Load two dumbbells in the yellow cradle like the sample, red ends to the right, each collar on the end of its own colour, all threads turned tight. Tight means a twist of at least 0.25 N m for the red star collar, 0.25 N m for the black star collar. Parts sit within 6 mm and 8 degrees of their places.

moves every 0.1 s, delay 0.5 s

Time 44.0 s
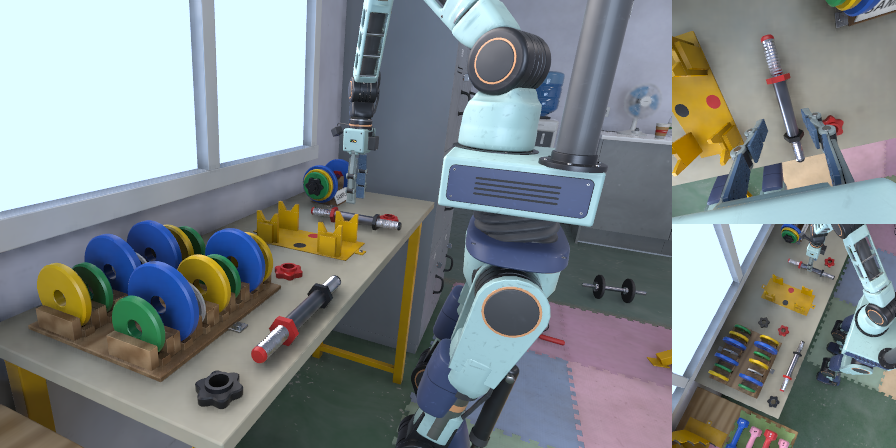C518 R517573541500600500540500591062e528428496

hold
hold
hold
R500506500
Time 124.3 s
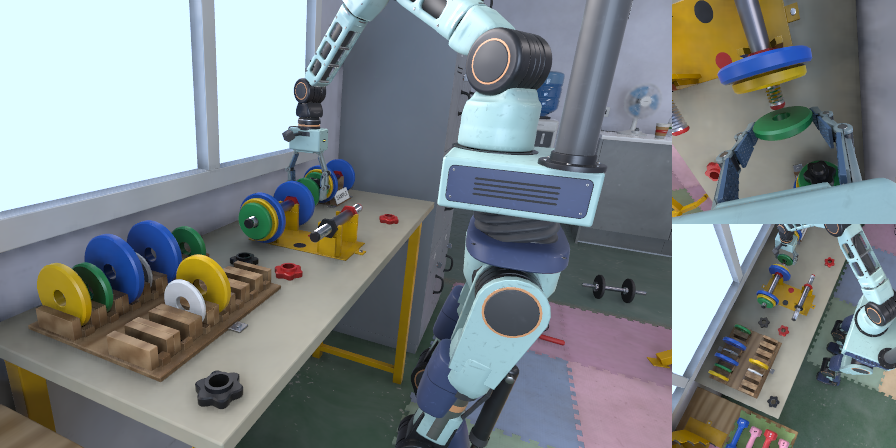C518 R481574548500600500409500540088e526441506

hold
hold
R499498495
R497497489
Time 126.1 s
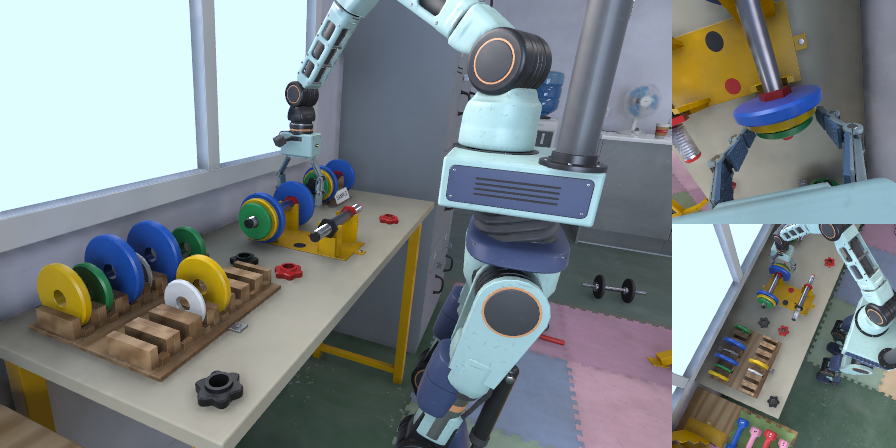C518 R477575537500600501409500541103e521439501

R500463501500500500503
R493464487500500502500
R486473470501500503509
R480485457502500504500
R477494452502500504500
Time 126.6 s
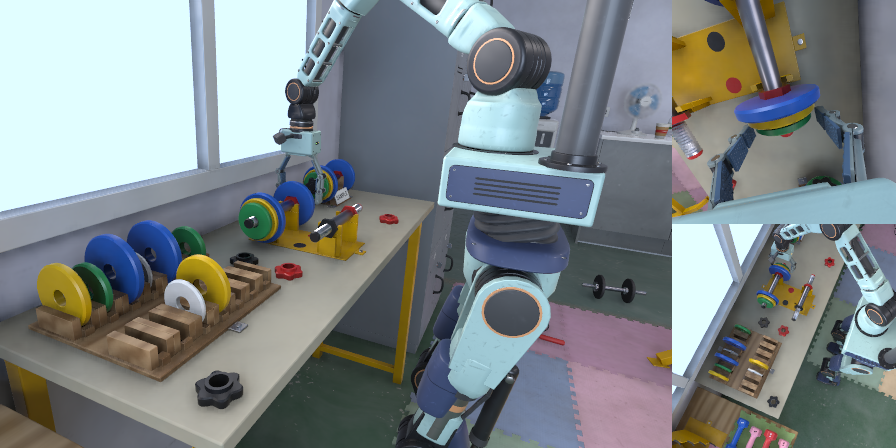C518 R477571537500600501409500541103e524435499

R476499451502500505500
R476499451502500505507
R477499451502500505500
R476499450501500505500
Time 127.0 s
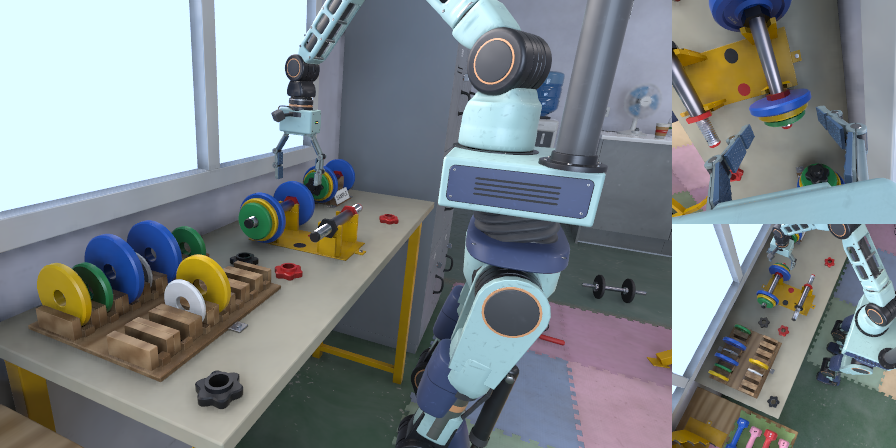C518 R473557529496600502409496541112e526425490

R476498451501500505500
R476498451502499505507
R477499451502499505500e488496462
R477499451502500506500
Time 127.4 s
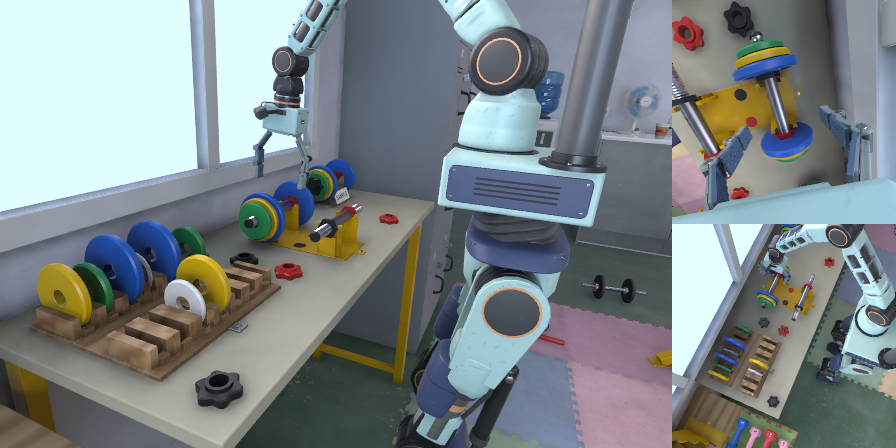C518 R463556508489599506409488540119e522420478

R477499452502500506500
R477498452502500505506
R476498451502500505500
R476499450502500505500
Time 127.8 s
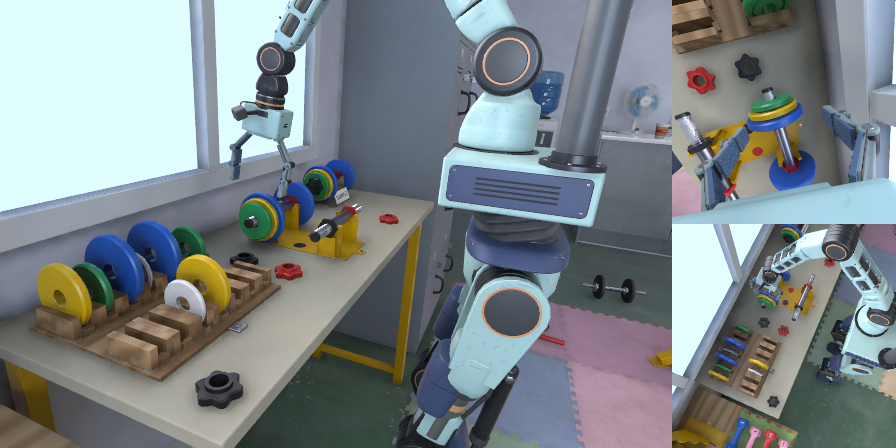C518 R453556486482598508410480539126e516418463

R476499451502500505500
R477499452503500505506
R477498452503499506500
R477500452502499506500
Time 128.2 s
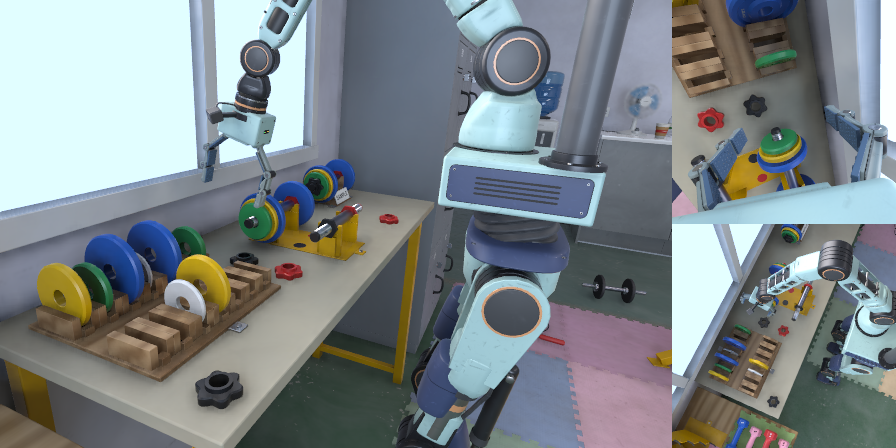C518 R443555465474596511412472539132e512419446

R480508460501500505500
R485516470501500503500
R491517484501500502500
R495512496
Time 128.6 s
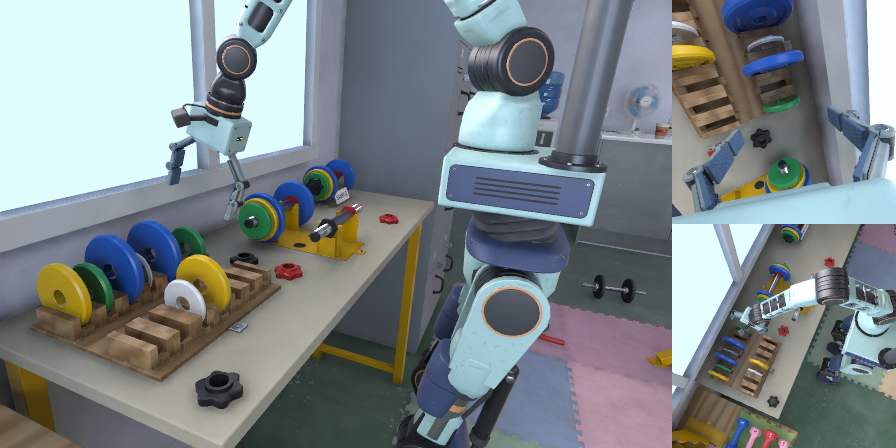C518 R432555444467593515415464538138e511422426

R498507501
R499504501
R500503500
hold
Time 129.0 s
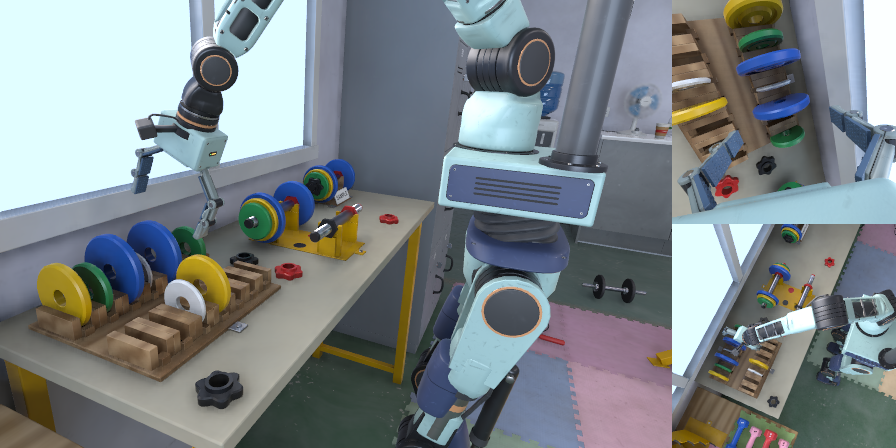C518 R425559428462591517417458537138e508430414

hold
hold
hold
R498504501
